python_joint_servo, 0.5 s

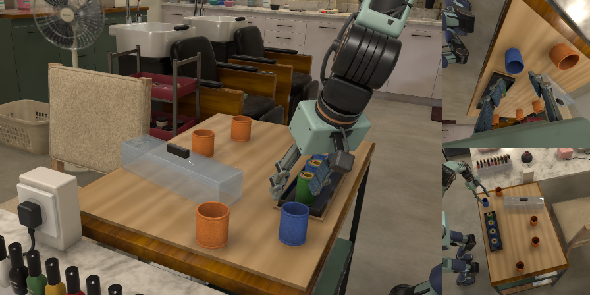R joints -8 35 52 118 -62 66 142, 389 231 111, 32 -33 -89, 72 70 0, 66. Torso joints 305. Base. Camera 231 885 443, 40 -84 -37, -90 -44 4
arm.servo_j([-0.140, 0.612, 0.907, 2.052, -1.075, 1.159, 2.484])
arm.gripper.move(0.066)
torso.move(0.305)
base.move(0.000, 0.000, 0.000)

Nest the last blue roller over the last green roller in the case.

arm.servo_j([-0.150, 0.622, 0.901, 2.053, -1.088, 1.148, 2.492])
